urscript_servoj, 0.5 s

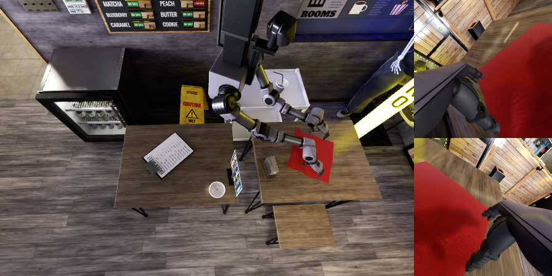R joints 40 -13 48 -13 -55 6, 687 -135 807, -4 0 -100, 100 7 -4, 96, tips 15 -13 123, 26 105 124, 5 106 125, -16 106 122, -40 102 103. L joints 37 -14 54 -18 -58 11, 672 133 807, -5 0 -100, -100 -1 5, 96, tips 15 12 123, 26 -105 124, 5 -106 125, -16 -106 122, -40 -102 103. Torso joints 450. Base. Camera 215 -866 2200, -17 41 -90, 91 41 2
servoj([0.7035, -0.2267, 0.8431, -0.2289, -0.9606, 0.0985]) # right
rq_move(0) # right
set_thumb([0.015, -0.013, 0.123]) # right
set_index([0.026, 0.105, 0.124]) # right
set_middle([0.005, 0.106, 0.125]) # right
set_ring([-0.016, 0.106, 0.122]) # right
set_little([-0.040, 0.102, 0.103]) # right
servoj([0.6377, -0.2523, 0.9408, -0.3090, -1.0039, 0.1906]) # left
rq_move(0) # left
set_thumb([0.015, 0.012, 0.123]) # left
set_index([0.026, -0.105, 0.124]) # left
set_middle([0.005, -0.106, 0.125]) # left
set_ring([-0.016, -0.106, 0.122]) # left
set_little([-0.040, -0.102, 0.103]) # left
set_torso([0.450])
set_base([0.000, 0.000, 0.0000])

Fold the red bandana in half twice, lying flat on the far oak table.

servoj([0.6908, -0.2210, 0.8014, -0.2542, -0.8778, 0.1488]) # right
rq_move(65) # right
set_thumb([0.015, 0.008, 0.124]) # right
set_index([0.024, 0.092, 0.126]) # right
set_middle([0.005, 0.092, 0.125]) # right
set_ring([-0.015, 0.092, 0.122]) # right
set_little([-0.037, 0.091, 0.109]) # right
servoj([0.6330, -0.2465, 0.8820, -0.3301, -0.9041, 0.2150]) # left
rq_move(74) # left
set_thumb([0.015, -0.008, 0.124]) # left
set_index([0.024, -0.086, 0.125]) # left
set_middle([0.005, -0.091, 0.125]) # left
set_ring([-0.015, -0.092, 0.121]) # left
set_little([-0.037, -0.091, 0.109]) # left
